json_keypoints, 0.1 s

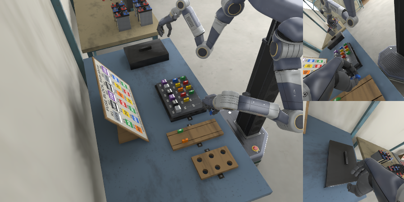R 383 -450 167, 0 1 -100, 83 -56 0, 30, tips 15 25 124, 21 69 125, 4 69 125, -12 70 122, -28 72 109. L 365 201 113, 0 0 -100, 0 100 0, 4, tips 15 -37 124, 24 -55 125, 7 -56 125, -10 -41 57, -22 -41 51. Base. Camera 785 795 993, -13 -65 -75, -95 29 -8
{"right": {"points": [383.1, -450.8, 287.5, 362.6, -435.9, 167.6, 403.9, -464.0, 167.4], "thumb": [14.9, 24.5, 124.3], "index": [21.0, 69.4, 125.3], "middle": [4.1, 69.5, 125.2], "ring": [-12.4, 70.1, 121.7], "little": [-27.8, 72.1, 109.1]}, "left": {"points": [365.3, 201.8, 233.2, 365.4, 213.0, 113.2, 365.3, 189.4, 113.3], "thumb": [15.3, -37.0, 123.9], "index": [24.2, -55.3, 125.1], "middle": [7.0, -55.9, 124.8], "ring": [-10.2, -41.2, 57.0], "little": [-21.7, -41.4, 51.2]}, "base": [0.0, 0.0, 0.000]}

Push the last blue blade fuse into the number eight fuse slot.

{"right": {"points": [383.0, -450.8, 287.5, 362.3, -435.7, 167.6, 403.9, -464.0, 167.5], "thumb": [15.0, 24.2, 124.4], "index": [20.9, 69.6, 125.6], "middle": [4.1, 69.9, 125.3], "ring": [-12.5, 70.1, 121.8], "little": [-27.8, 72.0, 109.1]}, "left": {"points": [370.2, 150.3, 232.9, 370.4, 159.2, 112.8, 370.3, 139.2, 113.0], "thumb": [17.1, -56.3, 116.4], "index": [21.6, -45.0, 120.5], "middle": [5.8, -46.1, 120.0], "ring": [-10.5, -41.5, 56.9], "little": [-21.4, -41.6, 50.7]}, "base": [-0.1, 0.0, 0.000]}
